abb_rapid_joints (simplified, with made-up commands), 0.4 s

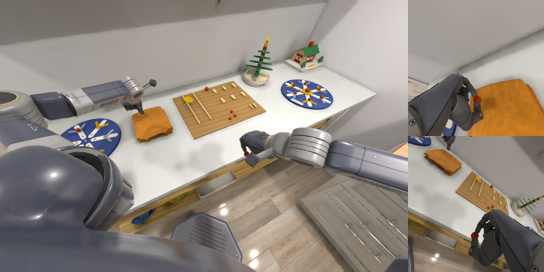R joints 41 94 -94 124 63 -59 51, 392 -38 133, 0 0 -100, 77 64 0, 5, tips 18 32 107, 18 60 108, 6 46 63, -10 43 56, -22 42 51. L joints 72 92 -107 82 56 -68 90, 496 538 70, 0 0 -100, -38 -92 0, 5, tips 17 -32 107, 18 -60 108, 7 -45 63, -10 -43 55, -22 -42 51. Torso joints 577. Base. Head 20 53. Camera 103 26 579, 56 20 -80, 34 -94 0
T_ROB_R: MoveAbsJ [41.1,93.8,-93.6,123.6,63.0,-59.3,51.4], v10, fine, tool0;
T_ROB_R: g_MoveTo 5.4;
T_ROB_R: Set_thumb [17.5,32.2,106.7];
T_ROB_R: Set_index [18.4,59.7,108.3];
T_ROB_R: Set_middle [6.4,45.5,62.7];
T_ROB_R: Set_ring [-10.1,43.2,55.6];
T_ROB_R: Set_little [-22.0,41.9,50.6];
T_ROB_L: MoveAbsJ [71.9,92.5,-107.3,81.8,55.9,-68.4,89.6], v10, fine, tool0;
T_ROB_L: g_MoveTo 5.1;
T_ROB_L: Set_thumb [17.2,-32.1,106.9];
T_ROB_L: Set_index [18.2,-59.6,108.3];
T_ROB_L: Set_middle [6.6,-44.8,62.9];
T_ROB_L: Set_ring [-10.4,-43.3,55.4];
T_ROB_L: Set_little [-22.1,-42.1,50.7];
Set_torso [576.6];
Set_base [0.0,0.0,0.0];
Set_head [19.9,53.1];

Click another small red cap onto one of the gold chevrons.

T_ROB_R: MoveAbsJ [41.0,93.2,-94.4,123.4,61.9,-58.9,51.6], v10, fine, tool0;
T_ROB_R: g_MoveTo 0.0;
T_ROB_R: Set_thumb [17.1,35.2,104.6];
T_ROB_R: Set_index [19.5,53.6,104.7];
T_ROB_R: Set_middle [6.4,45.1,63.1];
T_ROB_R: Set_ring [-10.2,43.5,55.5];
T_ROB_R: Set_little [-21.4,41.4,50.9];
T_ROB_L: MoveAbsJ [81.0,92.6,-108.6,78.7,57.3,-64.4,85.7], v300, fine, tool0;
T_ROB_L: g_MoveTo 0.0;
T_ROB_L: Set_thumb [17.3,-36.1,104.4];
T_ROB_L: Set_index [19.4,-52.9,104.8];
T_ROB_L: Set_ring [-10.7,-43.7,55.2];
T_ROB_L: Set_little [-21.6,-41.6,51.0];
Set_torso [581.0];
Set_head [19.8,53.1];
